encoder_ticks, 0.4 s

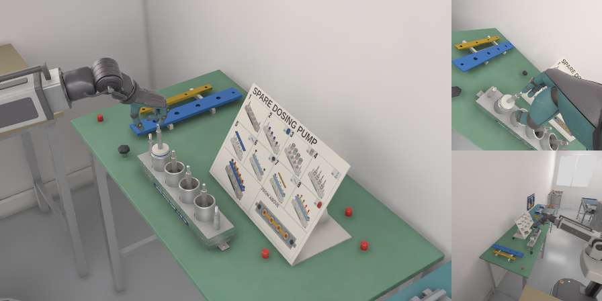R joints 14 98 26 15 -64 -25, 645 -85 214, 1 0 -100, 99 16 1, 41, tips 15 20 122, 23 77 123, 6 75 123, -9 32 78, -18 33 70. Torso joints 694. Base. Camera 159 -1388 1220, 38 68 -63, 87 -49 -1
2203,3161,26,2219,1325,1762,41,15,20,122,23,77,123,6,75,123,-9,32,78,-18,33,70,694,0,0,2048

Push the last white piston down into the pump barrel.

2204,3159,24,2220,1326,1760,43,15,19,123,24,76,123,6,76,123,-9,31,78,-18,33,71,695,0,0,2048
